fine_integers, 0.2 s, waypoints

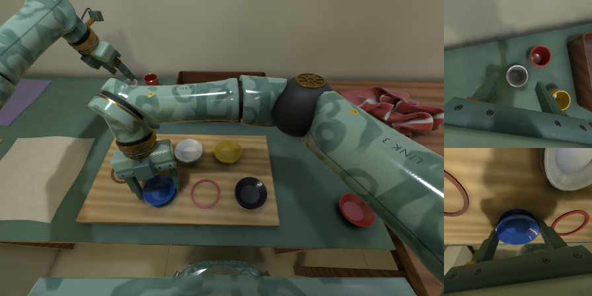R 339 151 42, -33 -8 -94, 26 -97 -1, 77. L 728 343 96, 34 -16 -93, -43 -90 0, 72. Base. Head 0 56. Camera 192 0 438, 56 0 -83, 0 -100 0
33918,15080,4182,30358,4017,-5389,7657,72807,34251,9648,29294,-6708,5767,7184,0,0,0,-4,9783

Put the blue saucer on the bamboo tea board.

33875,15000,4031,30358,3998,-5373,7330,72798,34220,9654,29295,-6709,5767,7184,17,2,0,-4,9778
